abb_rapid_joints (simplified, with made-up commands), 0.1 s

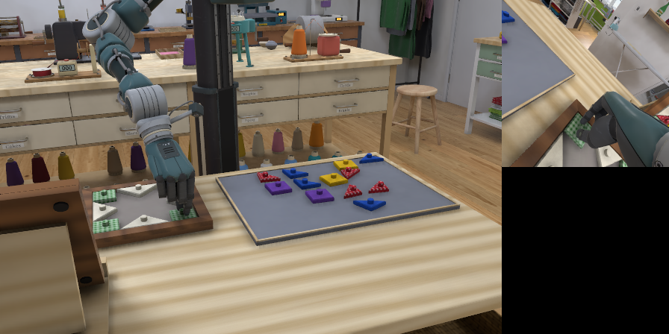R joints -28 49 19 82 58 -34 -3, 359 -557 39, 2 1 -100, 95 -30 2, 3, tips 14 32 125, 16 57 126, 6 44 63, -10 42 56, -22 41 51. Torso joints 827. Base. Camera 1032 -1111 458, -62 70 -36, 76 66 -2
MoveAbsJ [-28.3,48.5,18.8,82.2,58.0,-33.7,-3.1], v10, fine, tool0;
g_MoveTo 3.5;
Set_thumb [13.9,32.1,125.5];
Set_index [15.9,56.7,126.3];
Set_middle [6.5,44.5,63.0];
Set_ring [-9.7,42.1,56.3];
Set_little [-21.8,41.4,51.4];
Set_torso [826.5];
Set_base [0.0,0.0,0.0];

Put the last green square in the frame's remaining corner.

MoveAbsJ [-28.5,48.4,18.9,82.3,57.9,-33.5,-3.2], v20, fine, tool0;
g_MoveTo 6.5;
Set_thumb [13.9,29.6,125.4];
Set_index [14.9,59.2,126.3];
Set_middle [6.4,44.4,62.8];
Set_ring [-9.9,41.5,56.5];
Set_little [-21.4,41.4,51.3];
Set_base [0.0,0.1,0.0];
